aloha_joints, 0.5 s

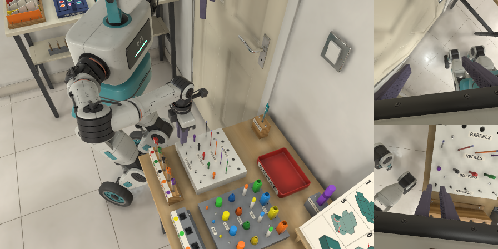R joints 122 47 -120 121 -74 75 25, 379 -197 49, -1 -1 -100, 66 -75 0, 19. L joints -8 125 43 109 -45 103 -139, 316 307 285, 0 0 -100, 0 -100 0, 128. Torso joints 270. Base. Camera 618 -839 988, -20 59 -78, 95 33 0
[-0.134, 2.188, 0.745, 1.911, -0.782, 1.806, -2.421, 1.00, 2.126, 0.814, -2.098, 2.113, -1.294, 1.306, 0.442, 0.15, 0.270, 0.000, 0.000, 0.000]

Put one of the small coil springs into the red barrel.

[-0.133, 2.187, 0.744, 1.911, -0.782, 1.806, -2.421, 1.00, 2.062, 0.814, -2.128, 2.126, -1.376, 1.245, 0.467, 0.15, 0.271, 0.000, 0.000, 0.000]
